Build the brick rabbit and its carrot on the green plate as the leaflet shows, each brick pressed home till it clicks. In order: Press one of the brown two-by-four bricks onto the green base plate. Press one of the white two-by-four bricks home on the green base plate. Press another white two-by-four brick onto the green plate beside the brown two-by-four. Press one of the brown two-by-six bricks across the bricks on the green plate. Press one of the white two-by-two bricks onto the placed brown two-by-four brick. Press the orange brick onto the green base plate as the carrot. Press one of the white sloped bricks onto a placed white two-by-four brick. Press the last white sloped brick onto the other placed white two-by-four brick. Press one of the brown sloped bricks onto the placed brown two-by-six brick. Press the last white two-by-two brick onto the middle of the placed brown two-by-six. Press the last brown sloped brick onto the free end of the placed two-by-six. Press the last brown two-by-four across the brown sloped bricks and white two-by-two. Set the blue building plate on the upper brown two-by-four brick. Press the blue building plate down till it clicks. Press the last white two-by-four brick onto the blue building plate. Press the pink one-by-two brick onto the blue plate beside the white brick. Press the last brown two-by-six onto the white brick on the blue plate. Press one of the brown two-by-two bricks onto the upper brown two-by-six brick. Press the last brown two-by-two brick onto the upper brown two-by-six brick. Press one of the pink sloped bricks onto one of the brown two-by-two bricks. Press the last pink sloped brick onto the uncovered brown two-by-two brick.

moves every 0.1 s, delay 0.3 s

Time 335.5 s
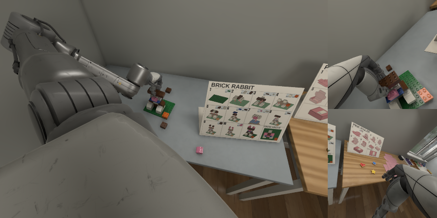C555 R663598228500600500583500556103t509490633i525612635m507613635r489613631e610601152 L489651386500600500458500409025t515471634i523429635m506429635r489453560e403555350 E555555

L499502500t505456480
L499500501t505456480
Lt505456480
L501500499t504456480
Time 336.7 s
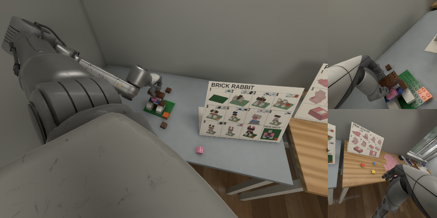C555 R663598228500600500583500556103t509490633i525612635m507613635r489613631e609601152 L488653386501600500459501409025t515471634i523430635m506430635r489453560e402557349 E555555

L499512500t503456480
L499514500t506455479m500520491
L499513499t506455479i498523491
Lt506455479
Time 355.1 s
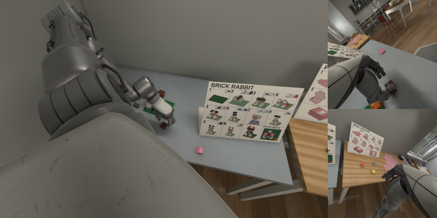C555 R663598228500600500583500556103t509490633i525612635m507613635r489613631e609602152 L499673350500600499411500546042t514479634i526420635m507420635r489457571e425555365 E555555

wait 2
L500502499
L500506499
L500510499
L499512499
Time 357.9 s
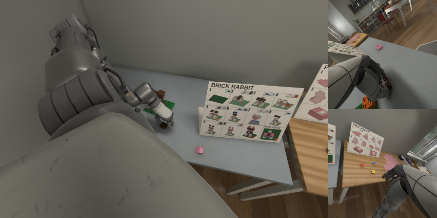C555 R663598228500600500583500556103t509490633i525612635m507613635r489613631e609602152 L499681350500600500411500546025t515471633i525429635m507429635r489456569e425562364 E555555

Lt505459481m498522490r500500497
L500500500t505459481r500499497
Lt505459481r500499497
L499499499t505458481m499521490r500499497
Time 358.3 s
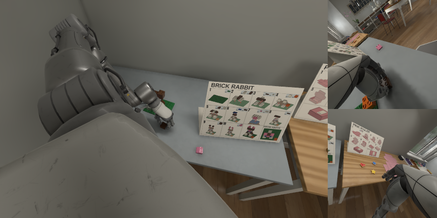C555 R663598228500600500583500556103t509490633i525612635m507613635r489613631e609602152 L499681350500600500411500546025t515470633i526429635m507429635r489456565e425562364 E555555

L499497499t505458481r500499498
L499494499t505458480
L500487499t505458480r500498499
L499479499t505458480
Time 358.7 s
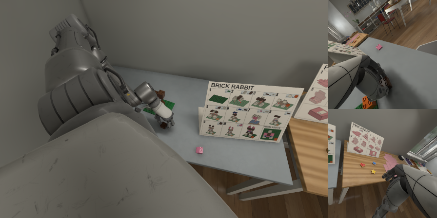C555 R663598228500600500583500556103t509490633i525612635m507613635r489613631e609602152 L499681350500600500411500546025t515470634i526429635m506429635r489455561e425562364 E555555

L498470502t505459481
L495464507t505459481
L493460514500499500500t504459481
L489459522t504459481
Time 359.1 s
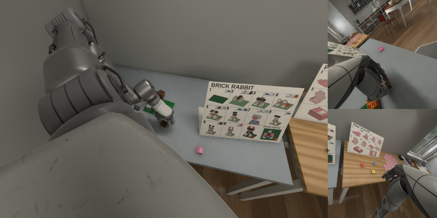C555 R663598228500600500583500556103t509490633i525612635m507613635r489613631e609602152 L499675350500600500411500546025t515470633i526429635m506429635r489453560e425558365 E555555

L485458528499499500500t504459481
L483457533499498500500t504459481
L482457535500498500500t504459481
L482457536500498500500t504459481
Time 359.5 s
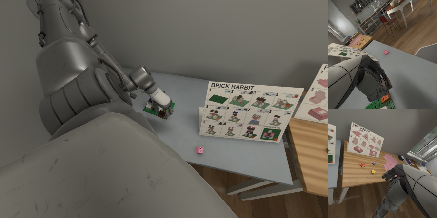C555 R663598228500600500583500556103t509490633i525612635m507613635r489613631e609602152 L496659357500600500411500545025t515470634i526429635m506429635r489453560e423542365 E555555

L482457536t504459481
L483457536500498500500t504459481
L484461534t504459481
L485469530500498500500t504459481
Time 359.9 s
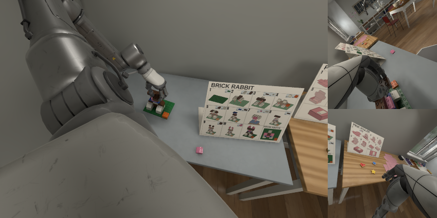C555 R663598228500600500583500556103t509490633i525612635m507613635r489613631e609602152 L489641372500600500409500542025t515470634i526429635m506429635r489453560e420525361 E555555

L488484524t504459481
L492502516t504459481
L495520508t504459481
L497532502t504459481
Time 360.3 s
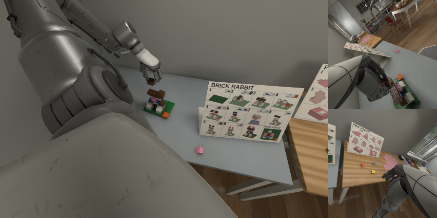C555 R663598228500600500583500556103t509490633i525612635m507613635r489613631e609602152 L482627386500600500408500540025t515470634i526429635m506429635r489453560e418516356 E555555

L499536500t504459481
L500534499t504459481
L500526498t504459481
L500517498t504459481
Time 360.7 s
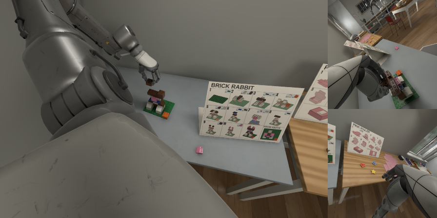C555 R663598228500600500583500556103t509490633i525612635m507613635r489613631e609602152 L481638389501600499408501540025t515470634i526429635m506429635r489453560e420524360 E555555

L499509499t504459481
Lt503459481
Lt503459481
L500498498t503459481
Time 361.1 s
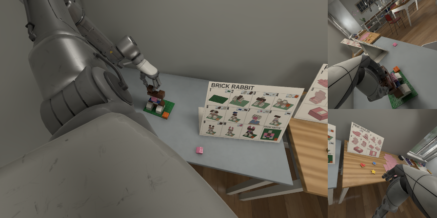C555 R663598228500600500583500556103t509490633i525612635m507613635r489613631e609602152 L481646389500600500408500540025t515470634i526429635m506429635r489453560e421530362 E555555

Lt503459481
Lt503459481
Lt503459481
Lt503459481
Lt503459481
L500500499t503459481
L500502499t503459481
L499503499499500500500t503459481
L499503499t503459481
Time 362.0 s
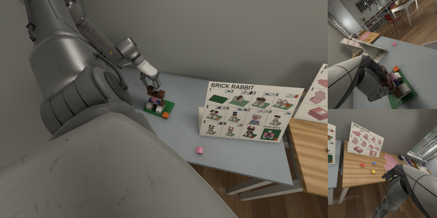C555 R663598228500600500583500556103t509490633i525612635m507613635r489613631e609602152 L481647389500600500408500540025t515470634i526429635m506429635r489453560e421530362 E555555

L500501499t503459481
L501500499t503459481
Lt503459481
L500500497t503459481
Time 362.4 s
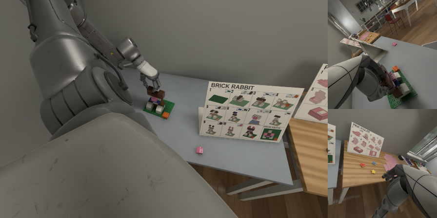C555 R663598228500600500583500556103t509490633i525612635m507613635r489613631e609602152 L481648389500600499408501540025t515470634i526429635m506429635r489453560e422532363 E555555

L498500497t503459481
L497500499t503459481
Lt503459481
L500500501t502459481
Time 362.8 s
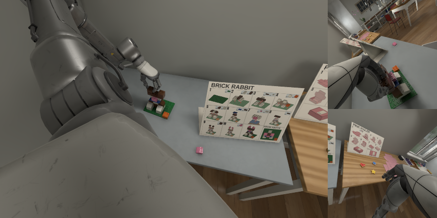C555 R663598228500600500583500556103t509490633i525612635m507613635r489613631e609602152 L481648388500600499408501540025t515470634i526429635m506429635r489453560e422532363 E555555

L501501501t502459481
L500504499t502459481i497523491
L500507498t502459481
L500509498t502459481
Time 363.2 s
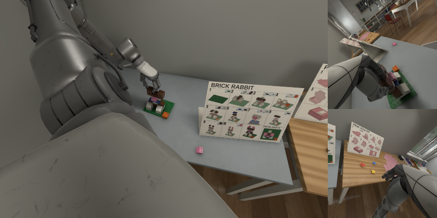C555 R663598228500600500583500556103t509490633i525612635m507613635r489613631e609602152 L481648389500600499408501540025t515470634i526429635m506429635r489453560e422532363 E555555

L499509499t502458481
L499507498t502458481i497522492m499520491
Lt505457480
L499505499t505457480
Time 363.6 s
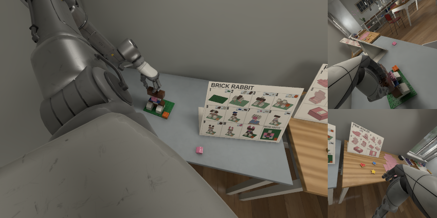C555 R663599228500600500583500556103t509490633i525612635m507613635r489613631e609602153 L481649389500600499408501540025t515471633i526430635m506430634r489453560e422533364 E555555

L499504499t505457480
L499503498t505458480
L499502498t505458480
Lt505458481
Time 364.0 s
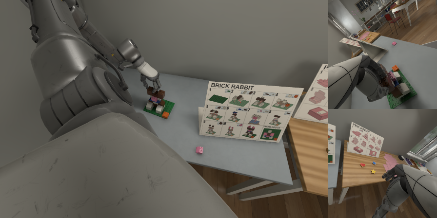C555 R663599228500600500583500556103t509490633i525612635m507613635r489613631e609602153 L481649389500600499408500540025t515471633i526430635m506430634r489453560e422533364 E555555

Lt505458481
Lt505458481
Lt505458481
Lt502477493i498511497m500511496
Lt500500499i500501500m500501500
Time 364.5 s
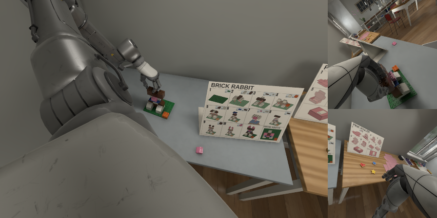C555 R663598228500600500583500556103t509490633i525612635m507613635r489613631e609602152 L481649389500600499408501540025t515471633i526429635m506429634r489453560e422533363 E555555

L499501498t500501500i500499500m500499500
L499500499
Lt500499500i500499500m500499500
Lt500500499i500499500
L500496498t499504500i500496500m500496500
L500492498t499507500i500492500m500491500r500502505
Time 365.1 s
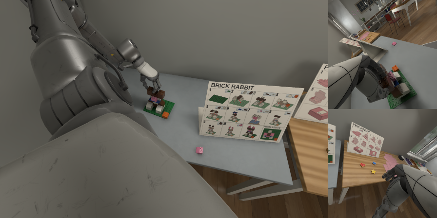C555 R663598228500600500583500556103t509490633i525612635m507613635r489613631e609602152 L481649389500600499408501540030t515473634i526427635m506427635r489453560e422532363 E555555

L500486499t499505501i500494500
L500481499m500497500r500501506
L500480499t500500501m500501500r500501506
L500483498t500499500
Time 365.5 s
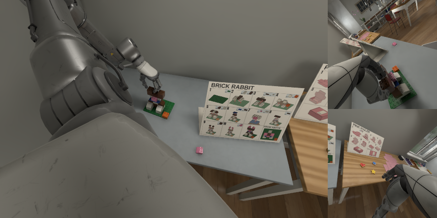C555 R663598228500600500583500556103t509490633i525612635m507613635r489613631e609602152 L481647388500600499408501540043t514479633i526420635m506419635r489455564e421530362 E555555

L499489499r500501503
hold
hold
hold
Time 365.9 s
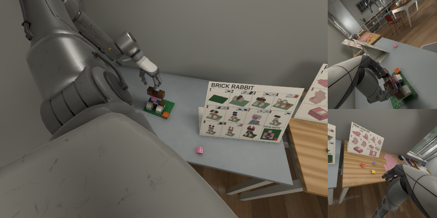C555 R663598228500600500583500556103t509490633i525612635m507613635r489613631e609602152 L481641389500600499408500540042t514479634i526420635m506420635r489456570e420526361 E555555

Li499499501m500501500
Lt499507501i498491502m500510496
Lt497519502i495479502m499526478
Lt496527500i495475499m500530456
Lt497523497i494480496m501519458
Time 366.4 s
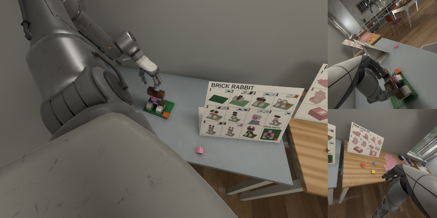C555 R663598228500600500583500556103t509490633i525612635m507613635r489613631e609602152 L481640389500600499408501540044t514480634i525417637m506424634r489456571e420526361 E555555

Lt498513497i495489497
Lm501500489
hold
Lm500500497
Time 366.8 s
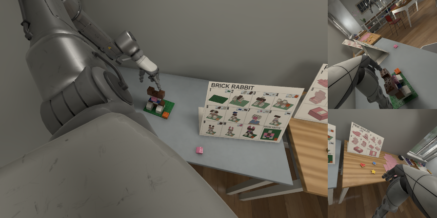C555 R663598228500600500583500556103t509490633i525612635m507613635r489613631e609602152 L481640389500600499408501540071t509508633i518389635m506453586r489456571e420526361 E555555

Lt501497501i500505501
L499496499t501493501i500508501
L498493498t502490501i500510501
L493492496500501501500t502490500i500510500
L485494493498502501500t502490500i500510500
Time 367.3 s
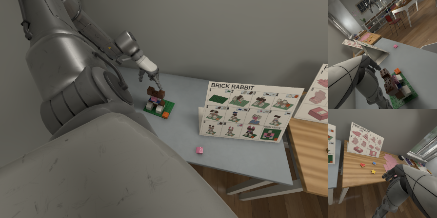C555 R663598228500600500583500556103t509490633i525612635m507613635r489613631e609602152 L481640389500600499408501540072t509510633i516389635m507453581r489456571e420526361 E555555

L474500489497504502500t502490500i500510500
L463508486496506502500t502490500i500510500
L456514483495507503500t502490500i500510500
L452517482494507503500t502490500i500510500
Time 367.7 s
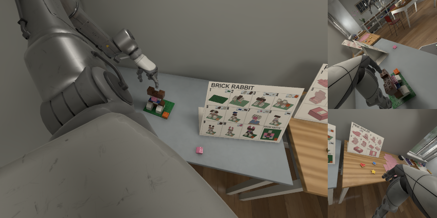C555 R663598228500600500583500556103t509490633i525612635m507613635r489613631e609602152 L477638387499600497409500542049t511495634i517405635m507453581r489456571e419523359 E555555

L452519482494507504500t502491500i500505500
L452519481494507504500t500502500i500501500
L452519481494508504500t500490499i501514498m500500498r500500499
L452519481495508504500t500502500i500502500m500500499r500500501
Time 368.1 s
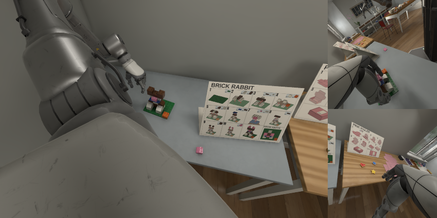C555 R663598228500600500583500556103t509490633i525612635m507613635r489613631e609602152 L459644380495599491414501550030t513482634i517418635m507453581r489456571e418524359 E555555

L452519481495508504500t500499500r500500501
L452519480495507505500t500501500m500500501
L452518481495507505500
L452519481495508505500e500519502
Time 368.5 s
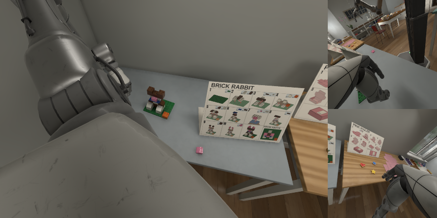C555 R663598228500600500583500556103t509490633i525612635m507613635r489613631e609602152 L439652373489598484419500559024t514479634i517424635m507453579r489456571e417530359 E555555

L452519481495508505500e501522503
L454519481495508505500
L454519481496507505500
L454519482496507505500
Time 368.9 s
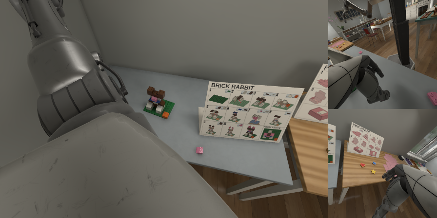C555 R664598228500600500583500556103t509490633i525612635m507613635r489613631e610602152 L419660365481596478426501567025t514478634i517420635m507453580r489456572e416538360 E555555

L460518484497506505500
L469518487498506504500
L481514491499504503500
L490510495
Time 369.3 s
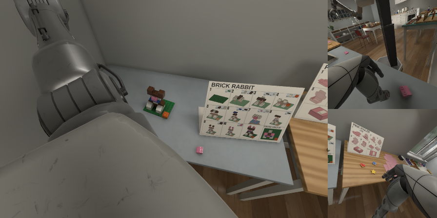C555 R664598228500600500583500556103t509490633i525612635m507613635r489613631e610601152 L402667359474593475432501574025t514478634i517420635m507453580r489456572e415545360 E555555

L496504498
hold
hold
hold
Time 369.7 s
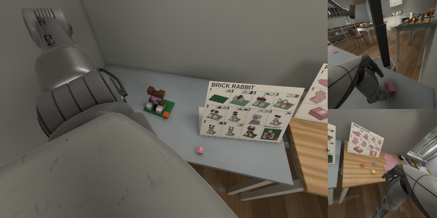C555 R664598228500600500583500556103t509490633i525612635m507613635r489613631e610601152 L393674355469592474436500577025t514478634i517420635m507453580r489456572e414553359 E555555

hold
L499503499
L498506498
L497509496
L496511495
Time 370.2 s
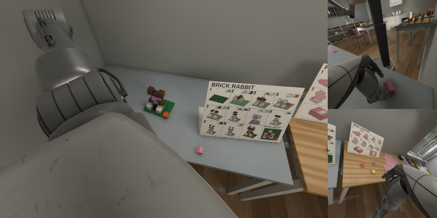C555 R664598228500600500583500556103t509490633i525612635m507613635r489613631e610601152 L392674355469592474436500577025t514478634i517420635m507453580r489456572e414553359 E555555

L496511495
L497509497500500501500
L498506497
L498504498500500500500
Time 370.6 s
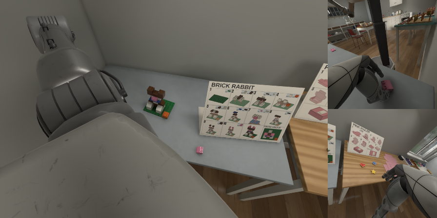C555 R664598228500600500583500556103t509490633i525612635m507613635r489613631e610601152 L391679354469591474436500577025t514478634i517420635m507453580r489456572e414558358 E555555

hold
hold
hold
Lt501497500i500503500
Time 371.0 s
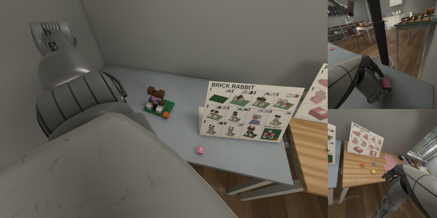C555 R664598228500600500583500556103t509490633i525612635m507613635r489613631e610601152 L390681353469591474436500577025t514478634i517420635m507453580r489456572e414561357 E555555

L500500499t501495500i500505500
hold
Lt500497500i499505500
Lt500497500i499505500
Li500505500
Lt500500501i500501500
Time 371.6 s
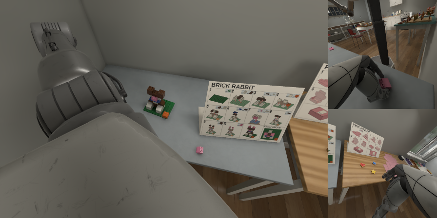C555 R664598228500600500583500556103t509490633i525612635m507613635r489613631e610601152 L390681353469591474436500577019t515474634i517424636m507453580r489456572e414561357 E555555

Lt500492498i501510497m500500499r500500499
Lt502482495i503519494m500500497r500500497
Lt502474492i504525491m500500496
Lt502475492r500500497
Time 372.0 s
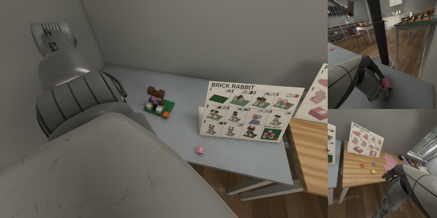C555 R664598228500600500583500556103t509490633i525612635m507613635r489613631e610601152 L390681353469591474436500577015t515473634i516428635m507453580r489456571e414561357 E555555

L500500498t502475492m500500497r500500497
Lt502475492m500500497r500500497
Lt502475492m500500497r500500497
L500499499t502475492m500500497r500499497
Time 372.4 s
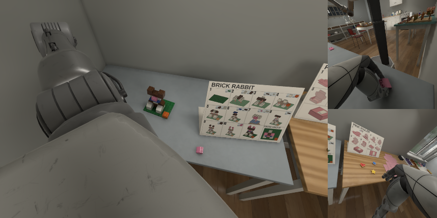C555 R664598228500600500583500556103t509490633i525612635m507613635r489613631e610601152 L390681353469591474436500577013t515471634i516430635m507453576r489456567e414561357 E555555

Lt502475492m500500497r500499497
L500497499t502475492m500500497r500499497
L500494499t502475492m500500497
L502489500500501500500t502475492m500499498r500499498
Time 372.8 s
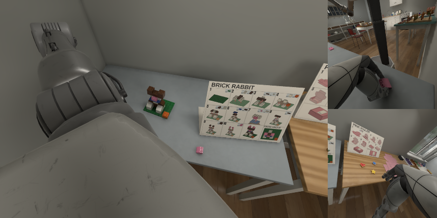C555 R664598228500600500583500556103t509490633i525612635m507613635r489613631e610601152 L390681353469591474436500577013t515471634i516430635m507453572r489456564e414561357 E555555

L506484501500502500500t502475492m500499498
L515479505500505500500t502475492m500499499r500499499
L527476509500509500500t502475492m500499499
L537475513500512500500t502475492
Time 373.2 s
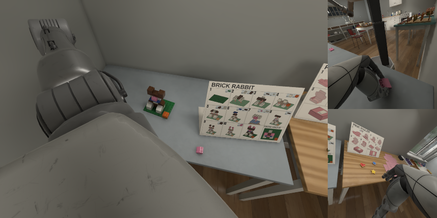C555 R664598228500600500583500556103t509490633i525612635m507613635r489613631e610601152 L391677354468591474437500578014t515471634i516430635m507452568r489454560e414557358 E555555

L545475515500515500500t502475492
L549476516499516500500t502475492
L550476517499517500500t502475492
L549476517499517500500t502475492
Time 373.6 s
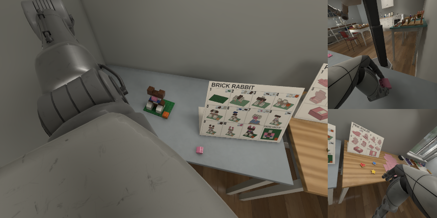C555 R664598228500600500583500556103t509490633i525612635m507613635r489613631e610601152 L405668359464591481451499587014t515471634i516430635m507451568r489454560e418545362 E555555

L549476516499517500500t502475492
L550476516500516500500t502475492e518491509
L550477517500516500500t502475492
L550476517499517500500t502475492
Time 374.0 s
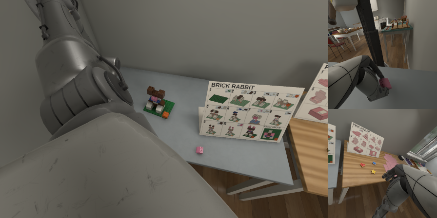C555 R663598228500600500583500556103t509490633i525612635m507613635r489613631e610601152 L425658366461591489474500596014t515471634i516430635m507451568r489454560e424539365 E555555

L549476516499517500500t502475492
L549476516500517500500t502475492
L549477516500517500500t502475492
L549477516500517501500t502475492
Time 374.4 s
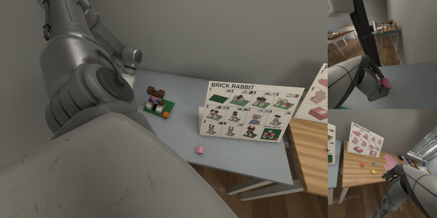C555 R663598228500600500583500556103t509490633i525612635m507613635r489613631e610601152 L443650373460591498494500600014t515471634i516430635m507451568r489454560e429537368 E555555

L549477516500517501500t502475492
L547478516500516501500t502475492
L543482515500515500500t502475492e534504510
L535490511500512500500t502475492e530504508
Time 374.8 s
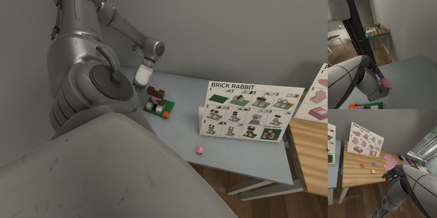C555 R663598228500600500583500556103t509490633i525612635m507613635r489613631e610601152 L463641381460591508518500598014t515471634i516430635m507451568r489454560e438537371 E555555

L524500507500509500500t502475492
L513510503500505500500t502475492
L505516501t502475492
L500515500t502475492
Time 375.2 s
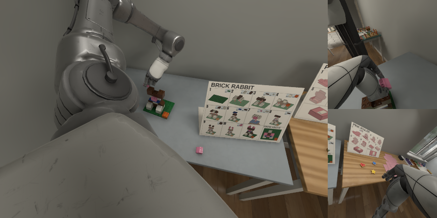C555 R663598228500600500583500556103t509490633i525612635m507613635r489613631e609601152 L480635387462591515538500592014t515471634i516430635m507451568r489454560e452540376 E555555

L500510499t502475492
L499505499t502475492
Lt502475492
Lt502475492
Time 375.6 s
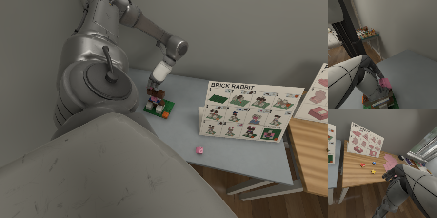C555 R663598227500600500583500556103t509490633i525612635m507613635r489613631e609601152 L481641388463591516540501592014t515471634i516430635m507451568r489454560e455543376 E555555

L500499498t502475492
Lt502475492
Lt502475492
Lt502475492
Lt502475492
Lt502475492
